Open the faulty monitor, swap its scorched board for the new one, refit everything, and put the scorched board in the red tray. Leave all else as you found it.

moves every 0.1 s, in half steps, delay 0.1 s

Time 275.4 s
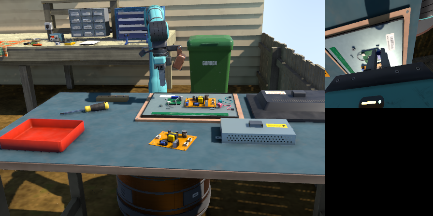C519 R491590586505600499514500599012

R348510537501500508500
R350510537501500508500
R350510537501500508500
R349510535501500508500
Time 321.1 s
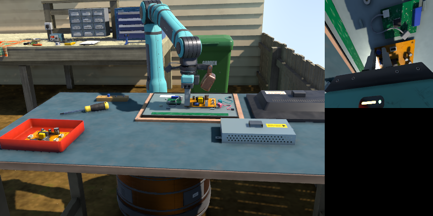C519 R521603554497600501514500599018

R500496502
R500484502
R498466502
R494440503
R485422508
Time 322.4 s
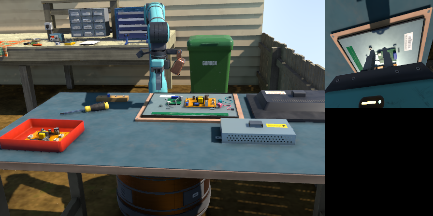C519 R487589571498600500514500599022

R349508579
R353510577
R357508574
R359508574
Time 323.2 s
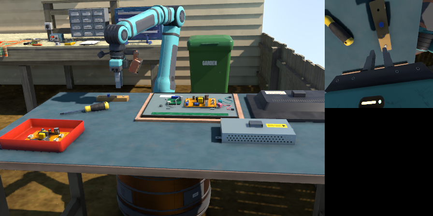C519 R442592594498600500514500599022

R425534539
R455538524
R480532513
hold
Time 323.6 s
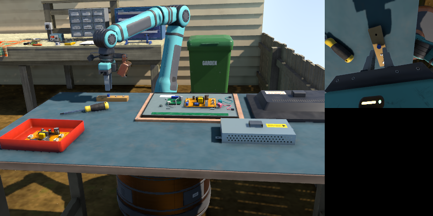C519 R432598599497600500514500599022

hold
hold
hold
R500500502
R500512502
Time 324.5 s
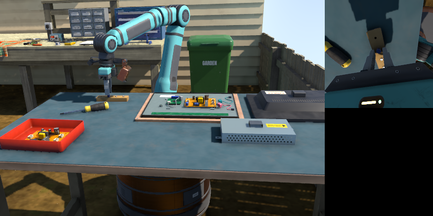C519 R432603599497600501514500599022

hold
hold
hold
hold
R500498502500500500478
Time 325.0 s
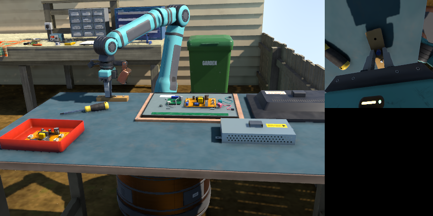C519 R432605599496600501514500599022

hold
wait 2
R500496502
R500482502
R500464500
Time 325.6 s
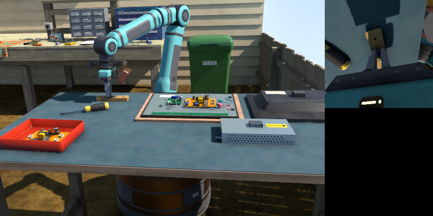C519 R432604599497600501514500599012

R506438499
R520420497
R559424490
R600440480
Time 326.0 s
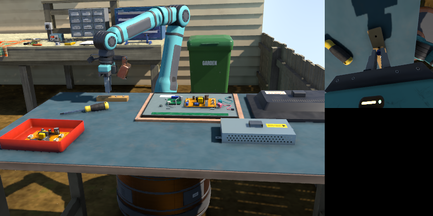C519 R434595599496600501514500599012

R632464474
R643480470
R643490470
R641496470
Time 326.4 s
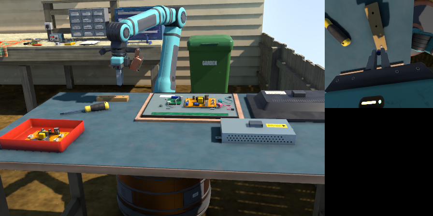C519 R453589594495600501514500599012

R641498470
R641498470
R641498470
R641498470
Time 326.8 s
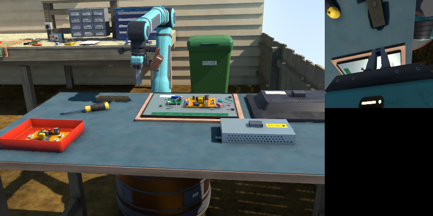C519 R475589589495600501514500599012

R643498470
R649498467
R653498467
R659498466
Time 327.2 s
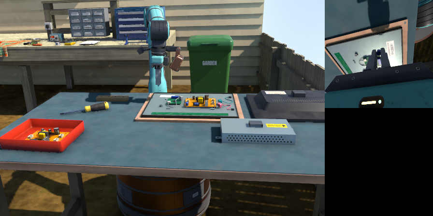C519 R497588584495600501514500599012

R663498465
R667498465
R669498464
R667502465
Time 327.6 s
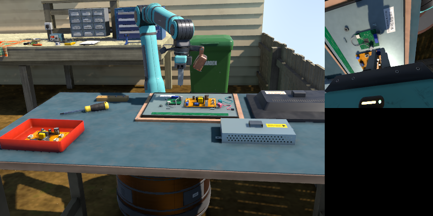C519 R523588579496600501514500599012

R661506468
R636522473
R594546481
R553560491
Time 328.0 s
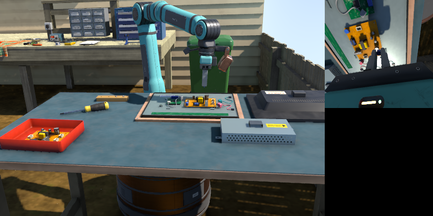C519 R546590573496600501514500599012

R524558497
R508542499
hold
R500508502
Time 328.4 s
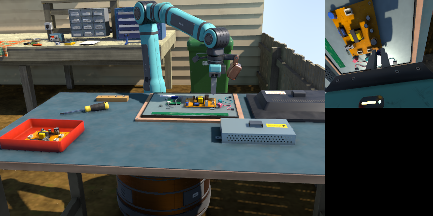C519 R551598572496600501514500599012

hold
hold
hold
R498506502
R498514502
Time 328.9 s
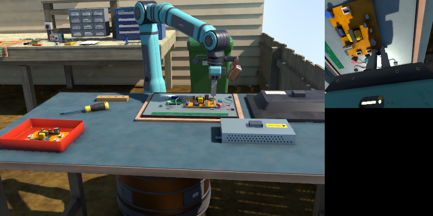C519 R551599572497600501514500599012

R498518502
R500516502
R500510502
hold
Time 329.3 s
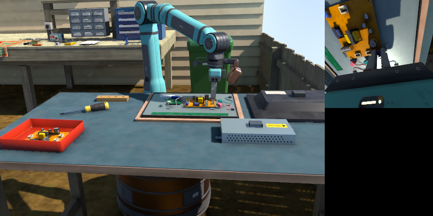C519 R551602572497600501514500599012

hold
hold
R498506502
R498514502
R500520502
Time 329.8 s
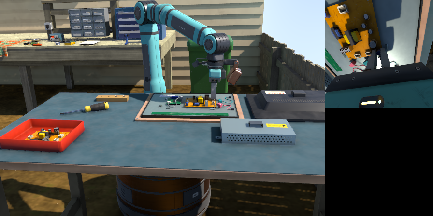C519 R551603572496600501514500599012

R500522502
R500524502
R500520502
R500514502
R500506502
R500500502
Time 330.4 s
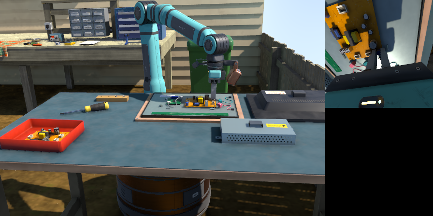C519 R551603572496600501514500599012

R500496502
R500494502
hold
hold
R498498502
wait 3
R500498502500500500510
R500498502500500500506
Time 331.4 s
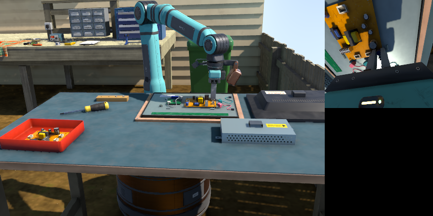C519 R551603572497600501514500599012

hold
hold
R498496502
R498484502
R500466502
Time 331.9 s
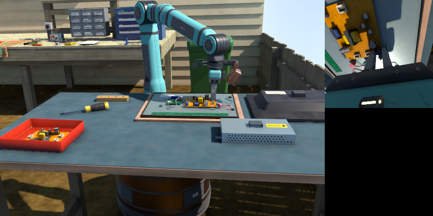C519 R551603572497600501514500599018

R500440498500498500500
R501418492500492498500
R505422465501470492500
R510442434504444483507
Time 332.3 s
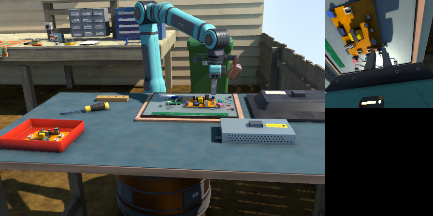C519 R551594571497600501511500599018

R512470407508424477500
R513492396512414474500
R512512407512420477500
R509528424511432480500
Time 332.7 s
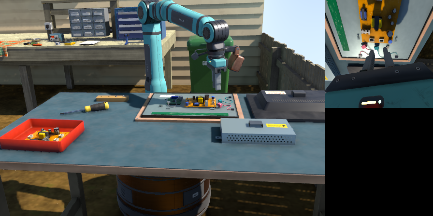C519 R553589557508599506472496596025

R505538451507454487500
R501540474
R500528491
hold
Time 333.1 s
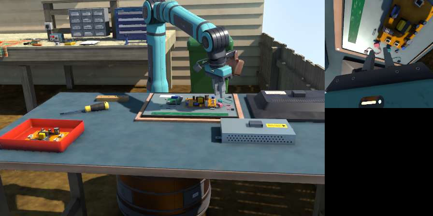C519 R554595549512598513449495586025

R499504502500498500500
hold
hold
hold
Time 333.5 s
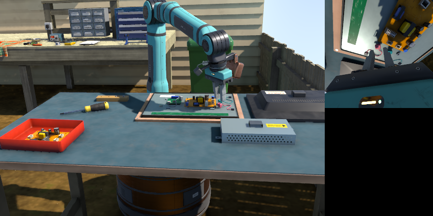C519 R555597549512598513448495585025

hold
hold
R496498502
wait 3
R497510501499502502500
R497524501
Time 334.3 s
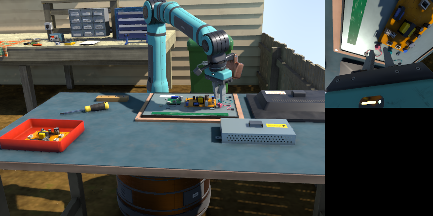C519 R554597549512598513448495585025

R497534501501502503500
R497534501
R499524502
R499512502
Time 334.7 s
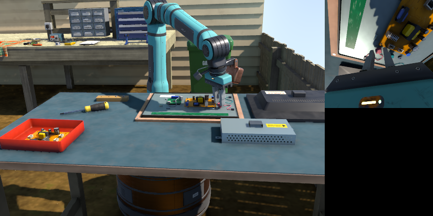C519 R554602549511599513449494586025

hold
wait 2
R499498502500500500475
hold
hold
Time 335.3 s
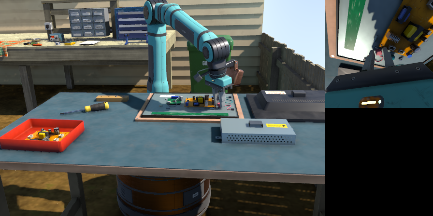C519 R554603549511598513449494586016

hold
R499490502
R499476502
R497466505497508501500
R491464511495524504500
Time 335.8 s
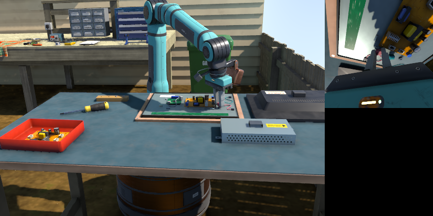C519 R554601549511599513449494586015

R487470518491540507500
R483480523490554510500
R481488526490560511500
R479496526491564514500
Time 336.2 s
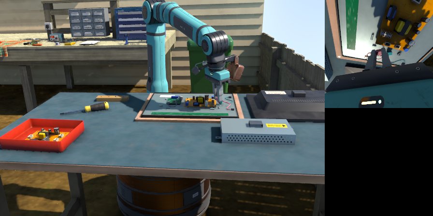C519 R552597551509599507469496595015

R480496526492560512500
R481498525493556513500
R484498520495546510500
R488500516496534508500
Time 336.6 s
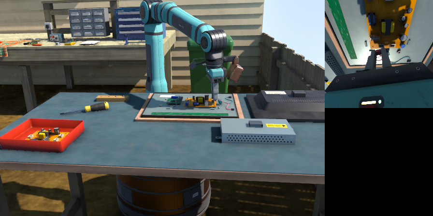C519 R549597555503600501501499600015

R492500510498522504500
hold
hold
hold
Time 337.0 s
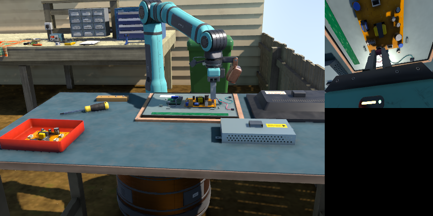C519 R548598556501600500514500599015

hold
R498504502500500502500
R498510502501500504500
R500514502
R500516502501500504500
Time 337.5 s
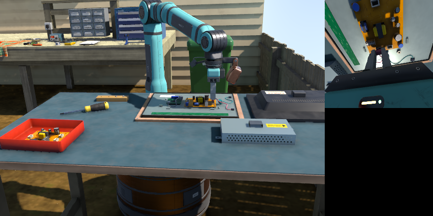C519 R548599556500600500514500599015

R500518502
R498520502
R498524502
R498526502
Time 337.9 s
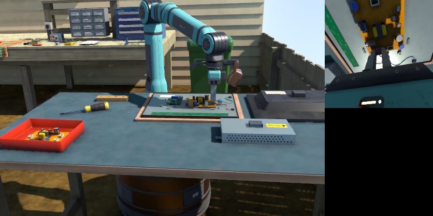C519 R548600556498600500514500599015

hold
R498520502500500500500
R498512502
R498504502
R498498502
R498494502
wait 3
R498494502500500500510
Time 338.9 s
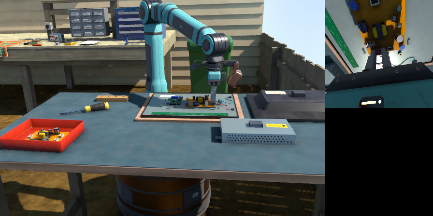C519 R548601556499600500514500599015

R498494502500500500509
R498494502
hold
R500490502
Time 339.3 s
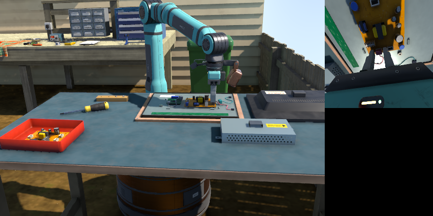C519 R548600556499600500514500599024

R500476502
R503458504500496498500
R507440505499490496500
R517442510498478488500
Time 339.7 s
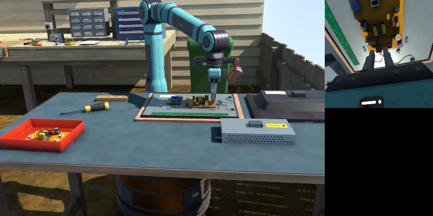C519 R549596557499600500512500599024

R530460514500462480500
R538488521500452476500
R539512518501452476500
R530526515501464480500
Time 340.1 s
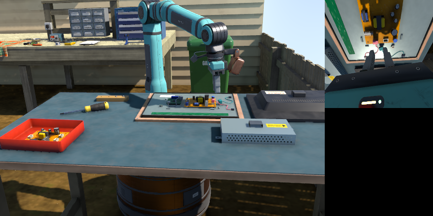C519 R554592559510599501490500600024

R517532510501478488500
R507526507
hold
hold
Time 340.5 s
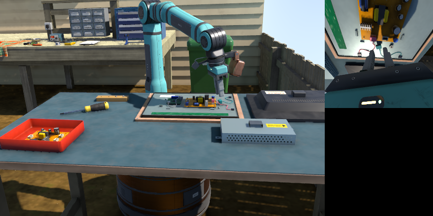C519 R556596560515599503481500598024

R500500502
hold
hold
R500512502
R500526502
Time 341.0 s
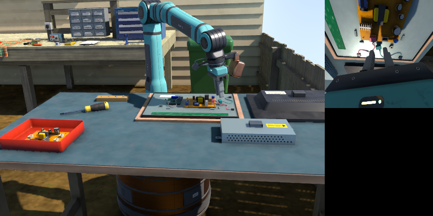C519 R557597560515599503481500598024

R500536502502500500500
R500534502
hold
R498512502
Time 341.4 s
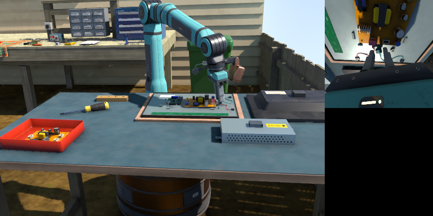C519 R557602560515599504481499598024

hold
hold
R500498502
hold
R500496502500500500475
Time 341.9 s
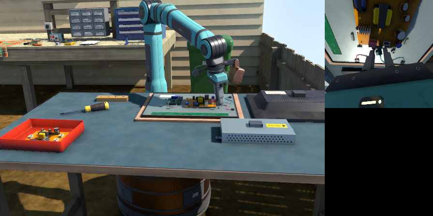C519 R557603560515599504481499598024

hold
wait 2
R500496502
R500482502
R497466504498502500500
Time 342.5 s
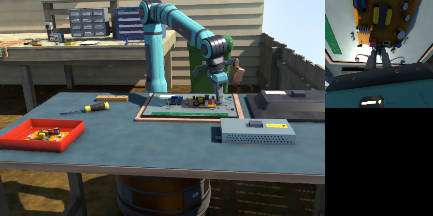C519 R557603560515599504481499598016

R486462511496516507500
R474468519497534516500
R465480524498546522500
R464488526499548524500
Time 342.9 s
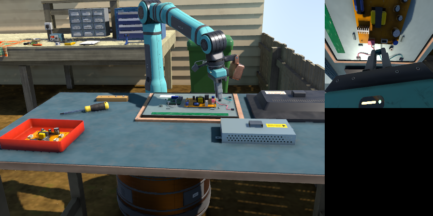C519 R554598562510599501491499600016

R469496522499538520500
R476500516500528514500
R487500511499516508500
hold
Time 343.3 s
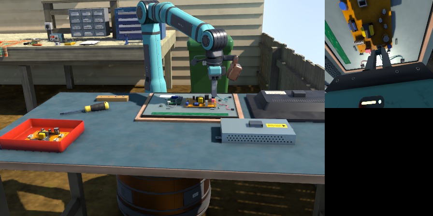C519 R550598564500600500512500599016

R499498504500504502500
hold
R498498502
hold
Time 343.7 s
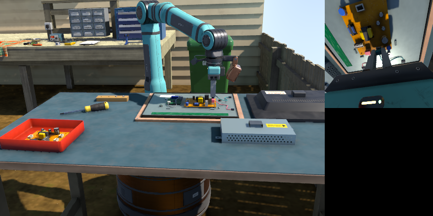C519 R550598565499600500514500599016

R498500502
R500504502499500496500
R500508502499500494500
R500512502
R500516502
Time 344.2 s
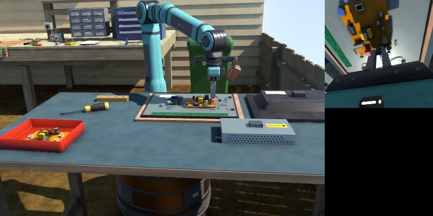C519 R550599565501600500514500599016

R500518502
R500520502
R500524502
R500526502
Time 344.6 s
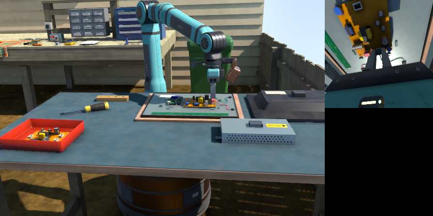C519 R550601565501600500514500599016

hold
hold
R498514502
R498506502
R498500502
R498496502
R500494502
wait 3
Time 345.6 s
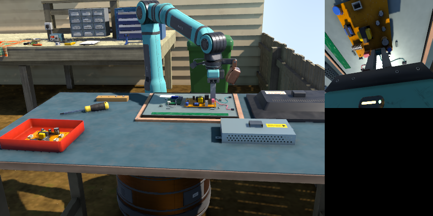C519 R550601565501600500514500599015

R498498502
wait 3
R498498502500500500510
R498498502500500500509
hold
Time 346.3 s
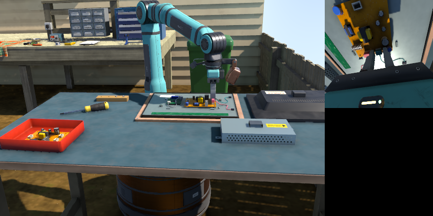C519 R550601565501600500514500599025

hold
R500490502
R500476502
R496454503500496500500
R484434504500492500500
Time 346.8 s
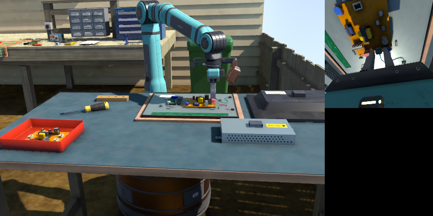C519 R550598565501600500514500599024

R461426509498476502500
R418440520499452508500
R378462530499428510500
R355482537498414512500
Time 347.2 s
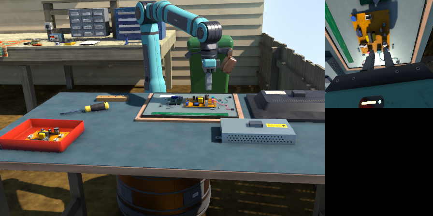C519 R540589567499600499493501600024

R355500536497414514500
R376516531496424511500
R407528522497442510500
R441536513499464506500
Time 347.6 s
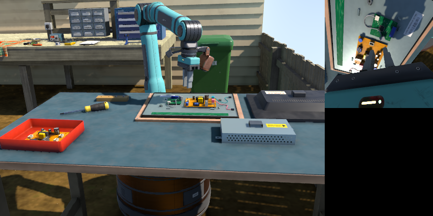C519 R519590572494600496452501588024

R471534507500482504500
R488522504
hold
hold
